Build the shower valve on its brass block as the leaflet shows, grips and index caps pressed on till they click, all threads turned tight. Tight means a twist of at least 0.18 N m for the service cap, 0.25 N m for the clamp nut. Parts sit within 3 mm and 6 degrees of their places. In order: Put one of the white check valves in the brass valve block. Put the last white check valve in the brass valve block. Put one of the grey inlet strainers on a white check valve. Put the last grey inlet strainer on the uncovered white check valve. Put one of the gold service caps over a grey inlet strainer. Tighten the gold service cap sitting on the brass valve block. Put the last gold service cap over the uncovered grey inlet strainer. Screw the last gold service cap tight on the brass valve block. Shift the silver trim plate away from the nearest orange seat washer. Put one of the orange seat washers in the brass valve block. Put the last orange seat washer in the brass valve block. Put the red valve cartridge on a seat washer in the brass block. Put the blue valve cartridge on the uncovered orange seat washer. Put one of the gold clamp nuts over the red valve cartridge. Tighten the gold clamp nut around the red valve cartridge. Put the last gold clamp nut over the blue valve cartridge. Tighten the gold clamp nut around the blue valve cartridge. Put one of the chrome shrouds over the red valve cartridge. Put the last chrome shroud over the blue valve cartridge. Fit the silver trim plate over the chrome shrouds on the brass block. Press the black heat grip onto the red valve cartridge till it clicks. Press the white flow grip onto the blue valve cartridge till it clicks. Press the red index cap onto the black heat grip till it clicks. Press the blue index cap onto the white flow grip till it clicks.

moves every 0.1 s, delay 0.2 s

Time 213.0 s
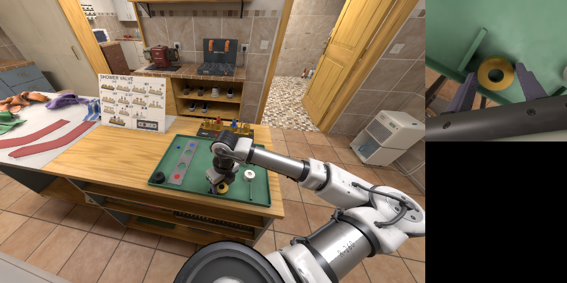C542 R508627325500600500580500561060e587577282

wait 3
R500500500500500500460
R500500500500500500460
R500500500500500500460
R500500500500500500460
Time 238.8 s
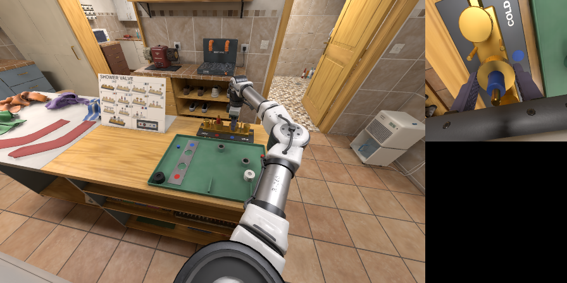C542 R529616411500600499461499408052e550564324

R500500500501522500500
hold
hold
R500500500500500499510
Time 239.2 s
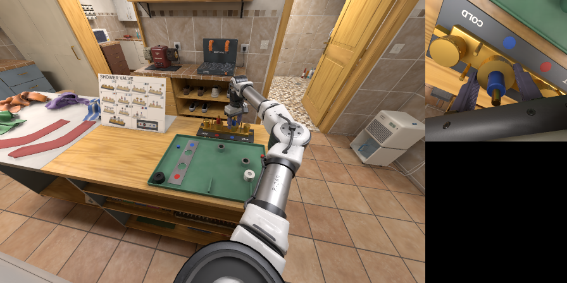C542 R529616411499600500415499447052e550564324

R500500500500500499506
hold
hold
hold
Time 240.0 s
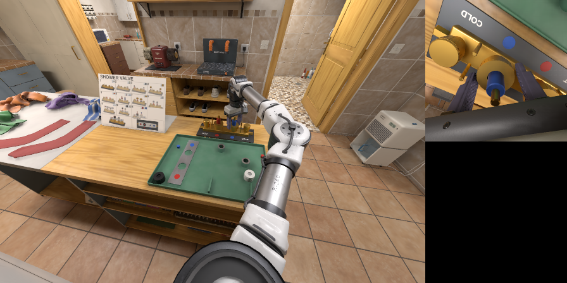C542 R529616411500600500415500447058e550564324

R500500500500449499500
R500500500500448499500
R500500500499447499500
R500500500499447499500
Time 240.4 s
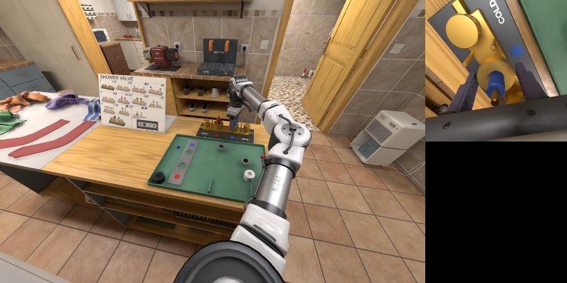C542 R529616411500600500459500409058e551564324

R500500500500447500500
R500500500500447500500
R500500500500447499500
R500500500500447499500
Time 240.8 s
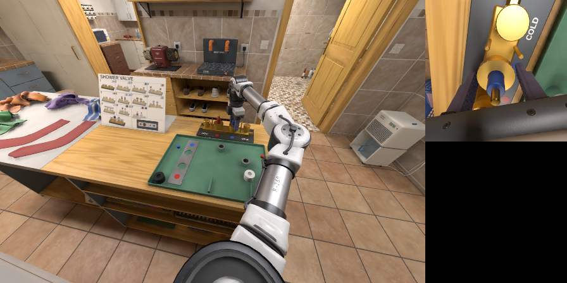C542 R529616411500600500535500406058e551565324

R500500500499447499500
R500500500499447499500
R500500501500447499500
R500500500500451500500
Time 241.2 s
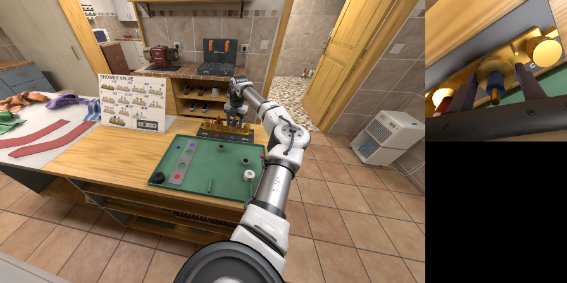C542 R529616411500600500590500457058e551565324

R500500500500469500500
hold
R500500500500498500500
hold
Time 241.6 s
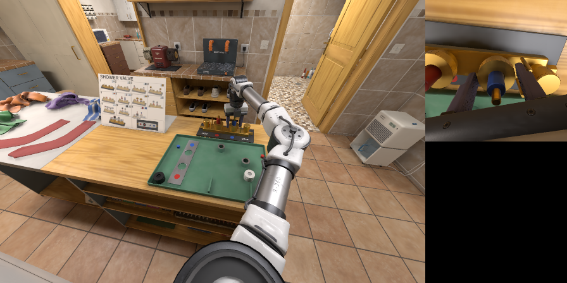C542 R529616411500600500599500512058e551566324

hold
hold
hold
R500501500
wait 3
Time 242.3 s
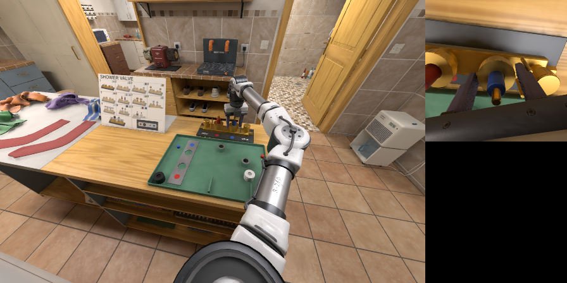C542 R529616411500600500599500513058e551566324

R500500500500500500460
R500500500500500500460
R500500500500500500460
hold
R500500500500500500460
R500500500500500500490
R500500500500512500490
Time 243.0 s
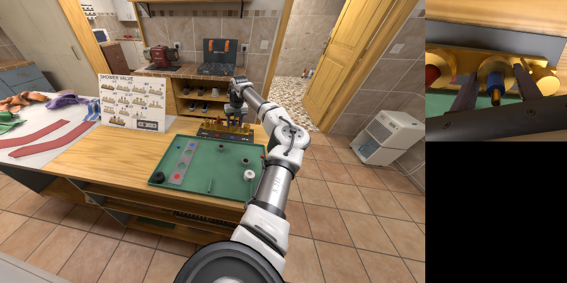C542 R529616411500600500599500513053e551566324

R501500500500532500490
R501500500500547501500
R501500500500552501500e500502500
R500500500501552501500
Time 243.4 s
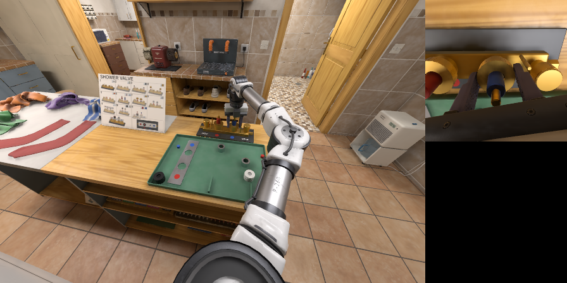C542 R529616411500600500600500492052e551566324

R500500500501552501500
R500500500501553501500
R500500500501553502500
R500500500502552502500
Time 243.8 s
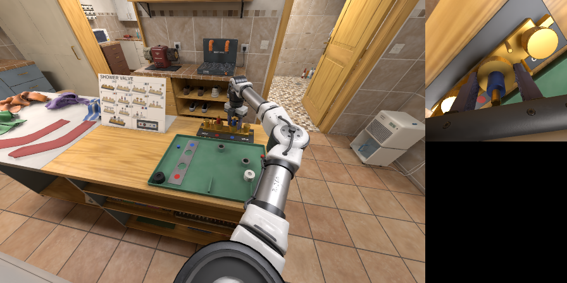C542 R529616411501600499567499426052e550566324

R501500500502552501500
R501500500502541500500
R501500500502521500500
hold
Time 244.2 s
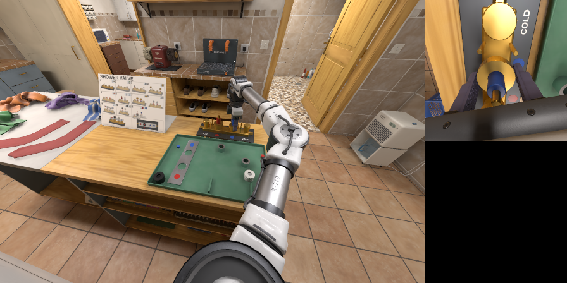C542 R529616411500600499496499400052e550565324

hold
R500500500501514500500
R500500500501526500500
R500500500501521500500
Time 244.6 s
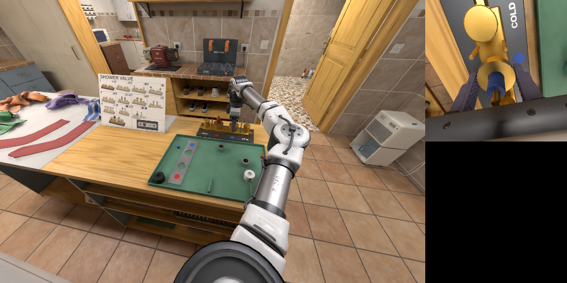C542 R529616411500600500479500402052e551565324

hold
hold
hold
R501500500500502500510
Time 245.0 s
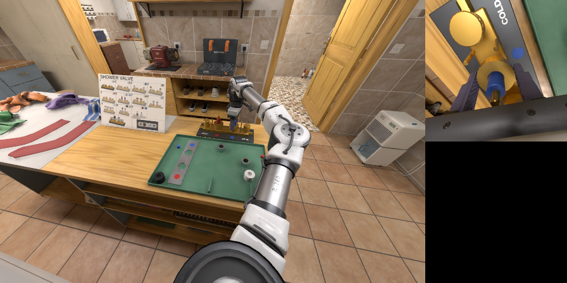C542 R529616411500600500457500410053e551564324

R501500500500502500506
hold
hold
hold
hold
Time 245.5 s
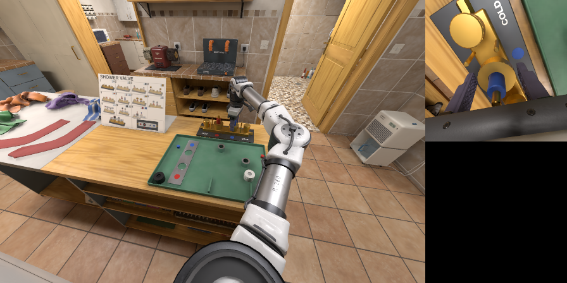C542 R529616411500600500456500410059e551564324

hold
hold
R500490500
R500478500
R499465499500496500500
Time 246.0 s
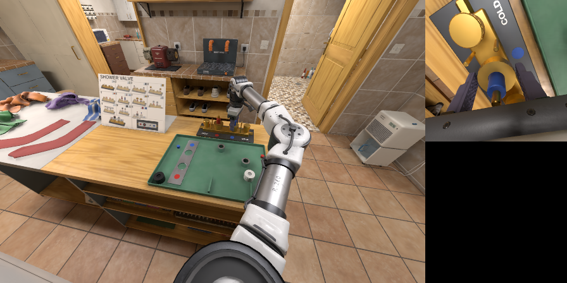C542 R529616411500600500455500411058e551564324

R496460494500491500500
R488465479500488500500
R480478463500486500500
R475498453500485500500e533498476
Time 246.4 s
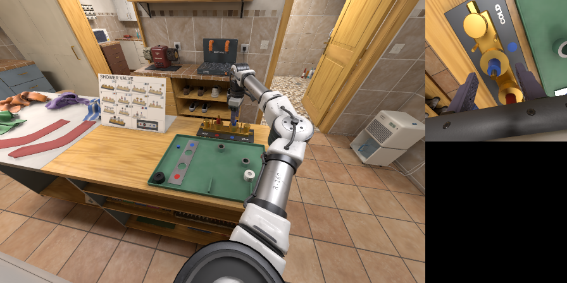C542 R528601409500600500463500407058e549558323

R473515451499485500500
R475527454499485501500
R478531460499485501500
R484531470499485501500
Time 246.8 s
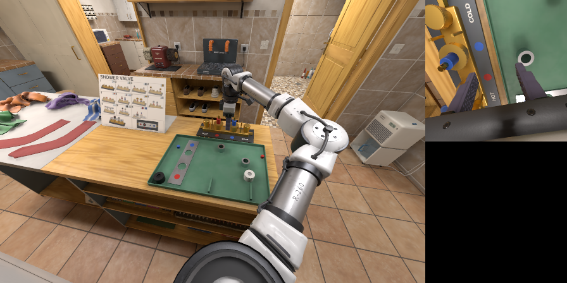C542 R518602390501600501483501401058e561556314

R489529480499485500500
R494524490499487500500
R498517496499489500500
R500509499
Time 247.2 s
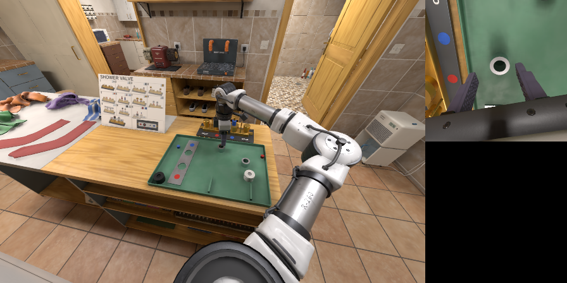C542 R511614379500600500505500400058e568561309

hold
hold
hold
R498510499500492500500
R496520499500485500500
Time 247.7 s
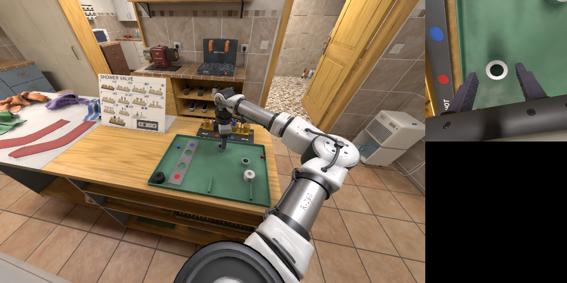C542 R511617378500600500512500401058e568564309

R497522499500489500500
R499516499500496500500
R500508499
R500503500
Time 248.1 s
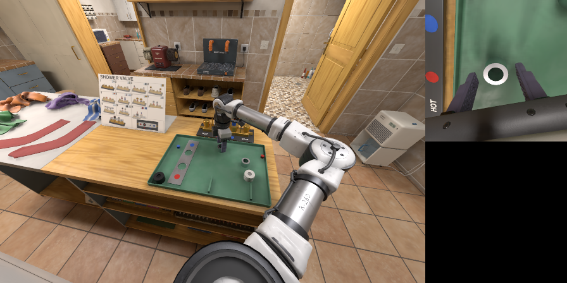C542 R510624378500600500526500403058e569567309

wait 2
R500500500500500500460
R500500500500500500460
R500500500500500500460
hold
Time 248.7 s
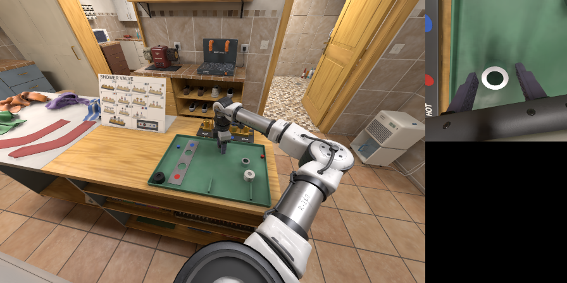C542 R510626378500600500526500404058e569568309

R500500500500500500460
R500500500500500500460
hold
hold
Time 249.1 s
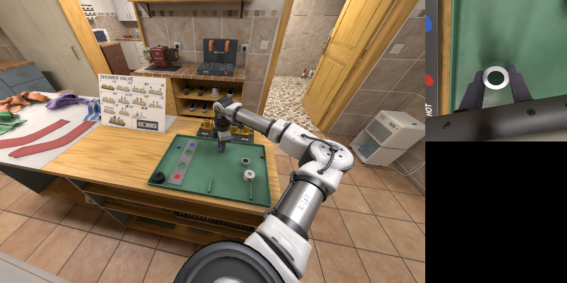C542 R510626378500600500526500404035e569568309

R500498500
R500489501500497500500
R500478503500494500500
R499468511500492500500
R498463520500491500500
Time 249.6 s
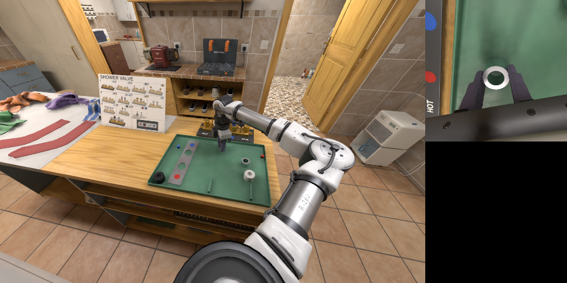C542 R510623378500600500529500404035e569567309

R498463531500490500500
R497465539500490499500
R497468544500490499500
R496471546501490500500
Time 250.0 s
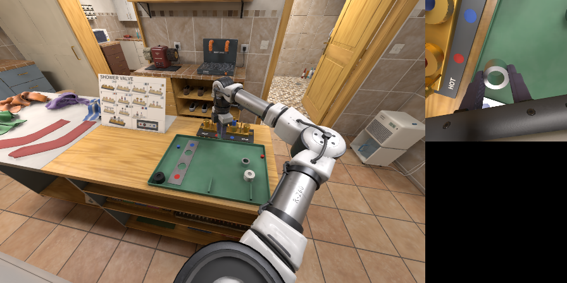C542 R510608388500600499542500409035e563561314

R497475548501490500500
R497480547501490499500
R498496535501490499500
R499512521501490499500
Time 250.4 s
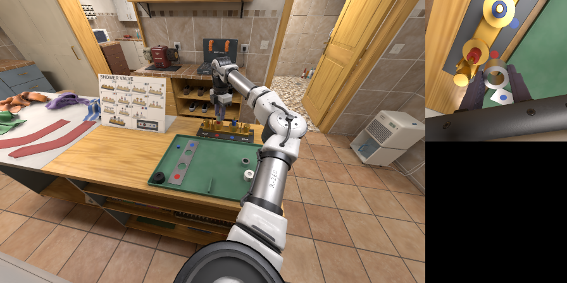C542 R508596408499600499555499416035e545556325

R501518510501491499500
R500514504501493500500
R500507501501496500500
hold
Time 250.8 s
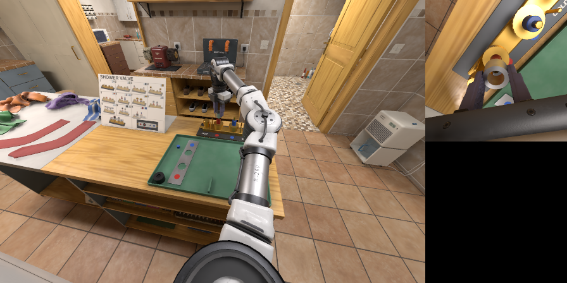C542 R508600416500600500566500425035e533558331

hold
hold
R500501499
R500503499
R500505499
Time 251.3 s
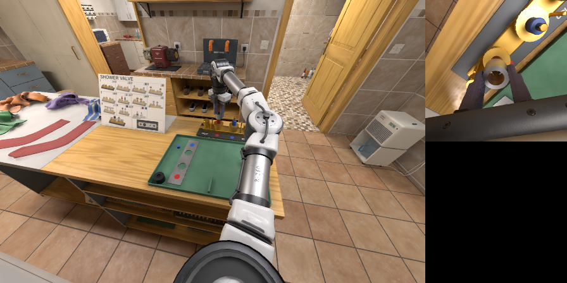C542 R508601416500600500568500426035e534559331

R500507500
R500514500
R500519500
R500516500
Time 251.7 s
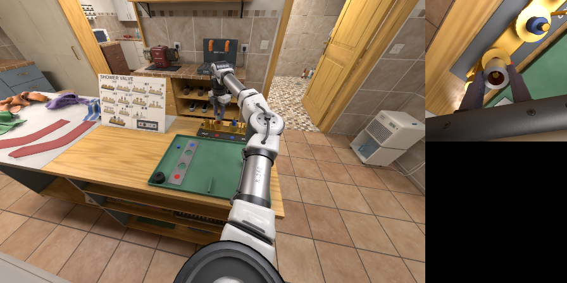C542 R508604416500600500568500426035e535560331

R500510500
hold
hold
hold
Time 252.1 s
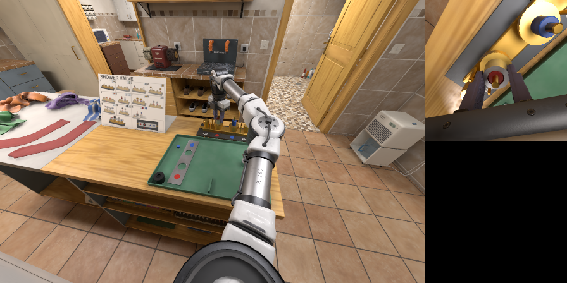C542 R508610416500600500568500426035e536563331

R500500500500500500517
hold
hold
hold
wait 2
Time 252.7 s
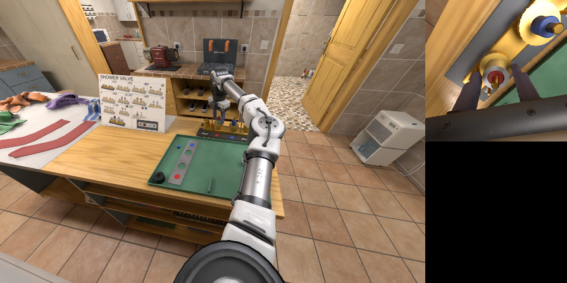C542 R508610416500600500568500426051e537563331

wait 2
R500489500
R501477498
R505469489
R511470478
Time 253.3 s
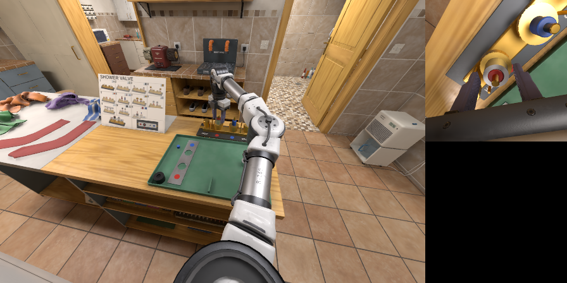C542 R508607415500600500568500426052e536562330

R519482461e546494476
R525498448e560501465
R529512442
R529518441
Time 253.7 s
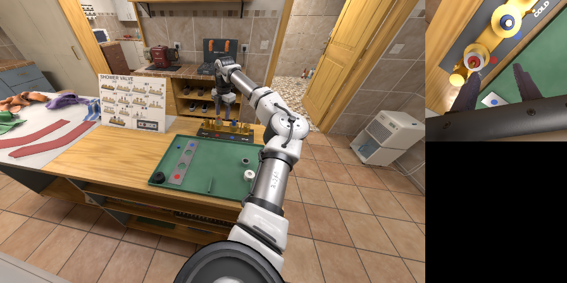C542 R513597404500600501568500426052e546557325

R527522442
R527524443498500501500
R526524446
R524523450
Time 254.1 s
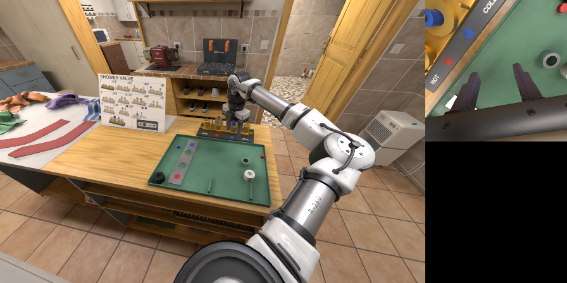C542 R525604379501600501568501426052e570559306

R519521458
R515518468
R510515479e511512480
R506511487
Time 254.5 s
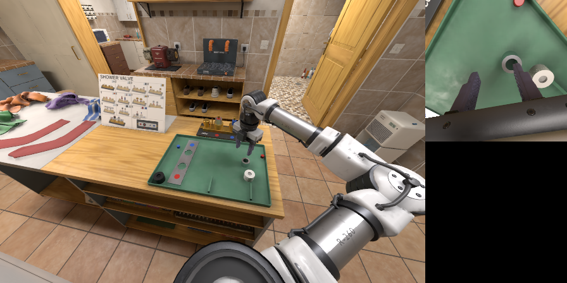C542 R534613360500600501567501426052e584564287

R503507494
hold
hold
hold
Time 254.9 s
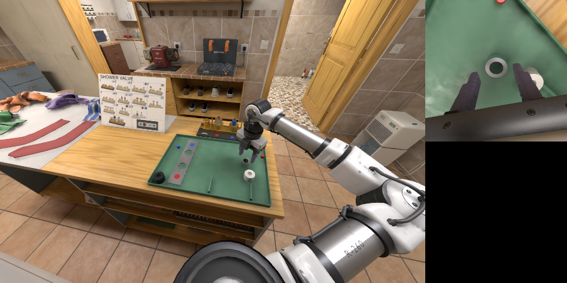C542 R537617355500600500567500426052e587568281

R500510499
R500520499
R500521500
R500516500
R500508500
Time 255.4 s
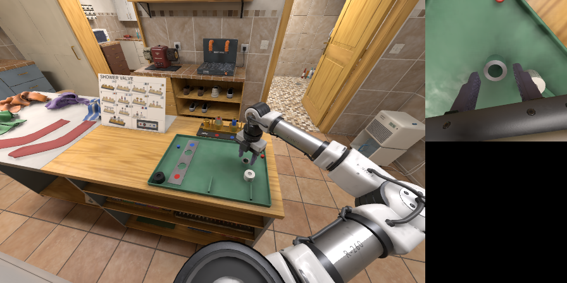C542 R537621355500600500567500426052e587570280

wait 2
R500500500500500500460
R500500500500500500460
R500500500500500500460
hold
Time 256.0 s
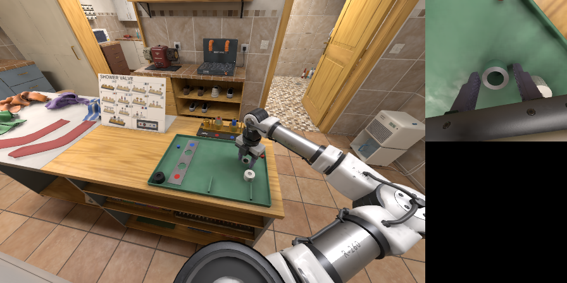C542 R537625355500600500567500426052e588572280

R500500500500500500460
hold
R500499500
R499492504
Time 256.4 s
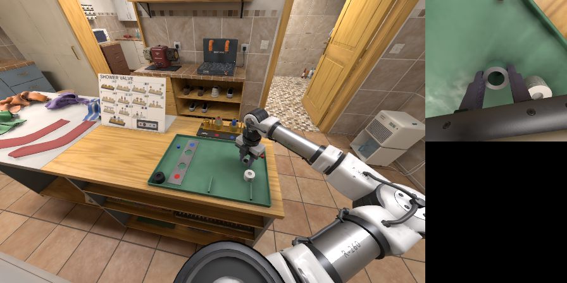C542 R537625355500600500567500426034e588572280

R498483510
R497477521
R496475532
R494473543
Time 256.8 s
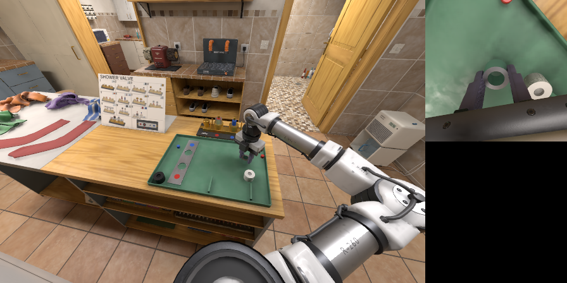C542 R536621358500600500567500426034e587570282

R493470549
R492469552
R492470553501500499500
R492472554
